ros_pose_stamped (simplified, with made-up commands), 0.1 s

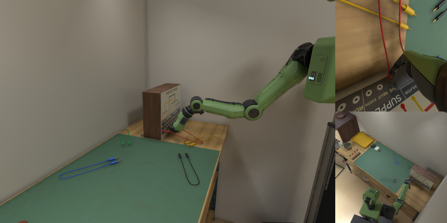R 691 -305 53, 62 -67 -40, 23 65 -72, 0, tips 11 37 123, 18 56 125, 7 45 63, -10 43 56. Base. Camera 673 808 478, 3 -96 -28, -100 -4 1
pose: {position: {x: 0.6907, y: -0.3049, z: 0.0535}, orientation: {x: -0.036, y: 0.837, z: -0.415, w: 0.354}}
gripper: {position: 0.0000}
thumb: {thumb_x: 0.0113, thumb_y: 0.0370, thumb_z: 0.1234}
index: {index_x: 0.0183, index_y: 0.0557, index_z: 0.1254}
middle: {middle_x: 0.0067, middle_y: 0.0453, middle_z: 0.0628}
ring: {ring_x: -0.0101, ring_y: 0.0430, ring_z: 0.0557}
base: {forward: 0.0000, left: 0.0000, turn_left: 0.000}

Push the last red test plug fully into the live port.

pose: {position: {x: 0.6928, y: -0.3059, z: 0.0530}, orientation: {x: -0.037, y: 0.837, z: -0.415, w: 0.355}}
thumb: {thumb_x: 0.0118, thumb_y: 0.0396, thumb_z: 0.1224}
index: {index_x: 0.0183, index_y: 0.0531, index_z: 0.1245}
middle: {middle_x: 0.0066, middle_y: 0.0454, middle_z: 0.0627}
ring: {ring_x: -0.0102, ring_y: 0.0430, ring_z: 0.0556}
